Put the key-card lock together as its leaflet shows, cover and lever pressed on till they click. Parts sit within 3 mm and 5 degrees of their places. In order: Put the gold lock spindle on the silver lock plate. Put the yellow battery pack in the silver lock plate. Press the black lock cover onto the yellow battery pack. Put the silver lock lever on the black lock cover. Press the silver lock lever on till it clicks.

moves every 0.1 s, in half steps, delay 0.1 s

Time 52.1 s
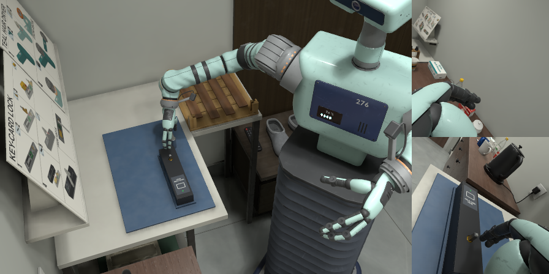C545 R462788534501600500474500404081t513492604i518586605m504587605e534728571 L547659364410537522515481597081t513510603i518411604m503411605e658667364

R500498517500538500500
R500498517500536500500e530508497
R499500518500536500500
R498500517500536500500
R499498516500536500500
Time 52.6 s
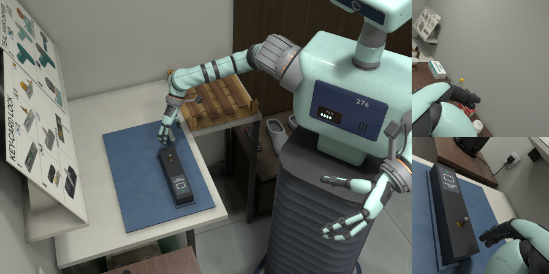C545 R461789539501600500441500419081t513492604i518586605m504587605e542729571 L548659364410537522515481597081t513510603i518411604m503411605e658667364

R500498517500538500500
R499500518500538500500
R499500518501536502500
R498500517501536502500e524520485
R499500516500536500500
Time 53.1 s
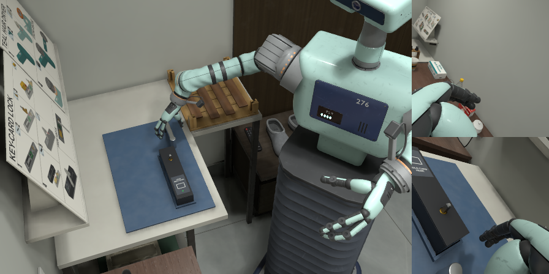C545 R461789544501600500416500445081t513492604i518586605m504587605e549730570 L548659364410537522515481597081t513510603i518411604m503411605e658667364

R501500514500532500500
R500498513500524500500
R499498506500514500500
hold
R500498500
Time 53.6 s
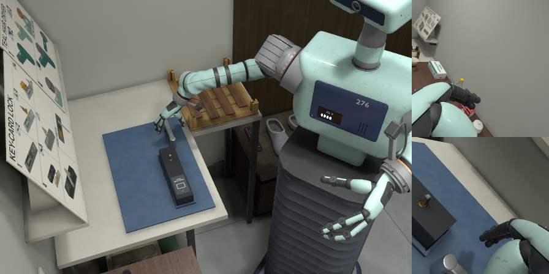C545 R460790547501600499405500469081t513492604i518586605m504587605e553735566 L548659364410537522515481597081t513510603i518411604m503411605e658668364

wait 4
R499498498
hold
hold
hold
R502508499t500508500i500493500m500494500
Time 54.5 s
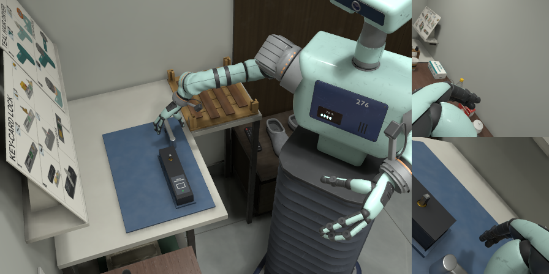C545 R460790547501600499405500469081t513492604i518586605m504587605e552735566 L548659364410537522515481597081t513510603i518411604m503411605e658668364

R502518499t500514500i500488500m500489500
R500522500t500514500i500488500m500488500
R501524502t500513500i500488500m500488500
R500524500t500513500i500487500m500488500
R500522500t500511500i500488500m500488500
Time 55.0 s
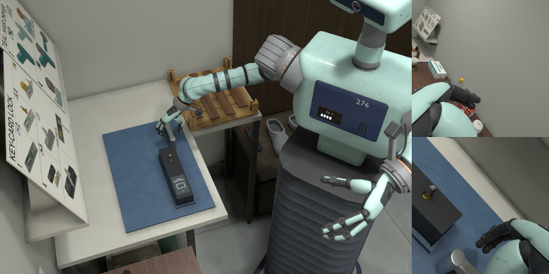C545 R460796547501600499405500469049t513510604i518570605m504572605e552737564 L548659364410537522515481597081t513510603i518411604m503411605e658668364

R502518499t500510500i500488500m500488500
R502512499t500509500i500488500m500488500
Rt500509500i500488500m500488500
Rt500509500i500494500
R501498502t500503500i500499500m500495500
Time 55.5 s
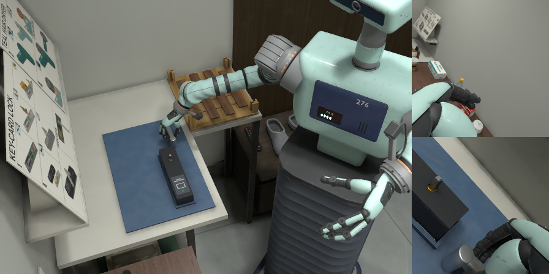C545 R460800547501600499405500469016t513524604i518552606m504553606e551739563 L548659364410537522515481597081t513510603i518411604m503411605e658668364

Rt501502499i500495498m500499499
Rt501510496i499489496m500497498
Rt502518493i499485494m500494497
Rt502519493i499485494m500494497
Rt502519493i499484494m500493497
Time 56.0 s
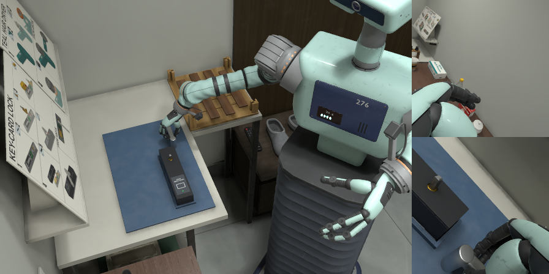C545 R460800547501600499405500469013t513526604i517551605m504552605e551739563 L548659364410537522515481597081t513510603i518411604m503411605e658668364

hold
Rt501519493m500494498
hold
hold
R500496500
R500488500
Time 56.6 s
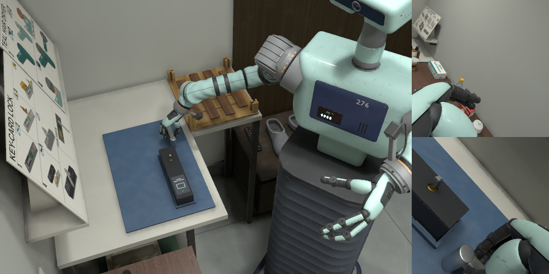C545 R460800547501600499405500469013t513526604i516551605m503551605e551739563 L548659364410537522515481597081t513510603i518411604m503411605e658668364

R500476500
R502462499500504500500e510496503
R502450493501510502500
R505448484501520502500
R506452478503530500500
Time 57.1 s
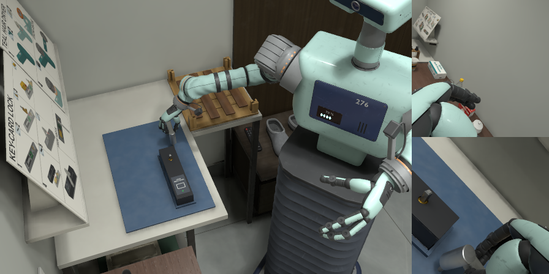C545 R460792546500600500403500474013t512526604i516551605m503551605e553738563 L547659364410537522515481597081t513510603i518411604m503411605e658668364

R505464476503536500500
R505472476503538500500
R504478475504538499500e501526467
R504482475504538499500e492514483
R505486476503538500500e488514484
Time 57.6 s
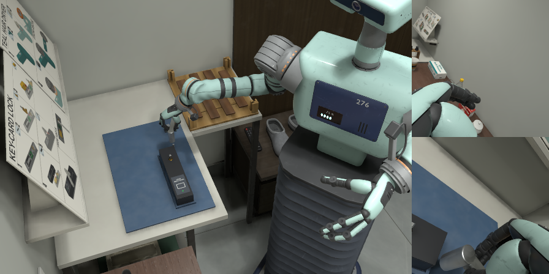C545 R461784540501600503400500509013t512526604i516551605m503551605e556744555 L548659364410537522515481597081t513510603i518411604m503411605e658667364

R505488476503536500500e485518479
R504486475504536499500e481522474
R505488474503538498500e476522471
R505490474503538498500e473518473
R505490476503536498500e470518473
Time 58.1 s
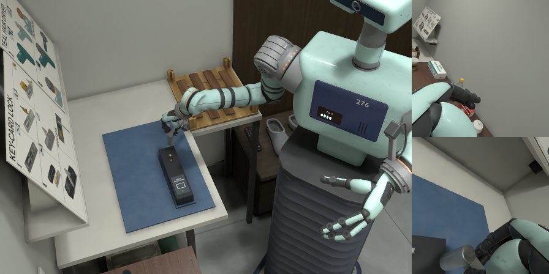C545 R462782533503600505410500544013t512526604i516551605m503551605e551749549 L548659364410537522515481597081t513510603i518411604m503411605e658667364

R505492476503536498500e471524461
R505494476503536498500e471526454
R505494476503538498500e469522455
R505494476502538499500t501519493e471524441
R503494478500536497500e479528421
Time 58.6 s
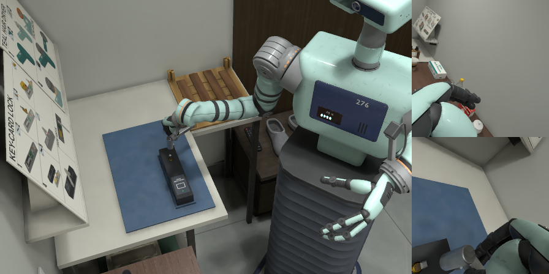C545 R464781527506600506431500573013t512526604i516551605m503551605e543755539 L547659364410537522515481597081t513510603i518411604m503411605e658668364

R505496476502536496500e480526410
R505498476502538496500
R505500476502536496500
R506502481502530496500
R505504486502524499500
